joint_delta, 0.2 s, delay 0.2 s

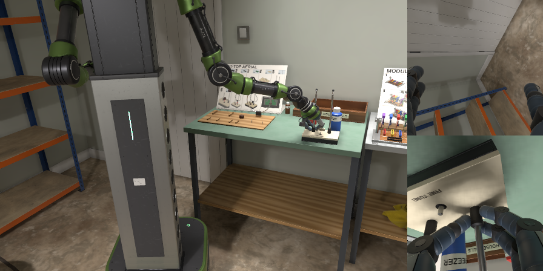R joints 84 12 64 -16 -30 -110, 184 -783 792, 46 -32 -82, 64 76 6, 8, tips 0 -13 145, 12 14 147, -12 10 146. L joints 2 -50 137 1 -67 -2, 316 222 959, 87 0 -50, -50 0 -87, 126, tips 0 75 145, 12 -74 147, -12 -74 147. Torso joints 715. Base. Camera -1282 -335 1367, 93 6 -37, 4 -100 -6

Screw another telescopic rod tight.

R451491505285416806492t500537475i500469483m500470482 L498500500499499502500t500500500i500500500m500500500 B500500500
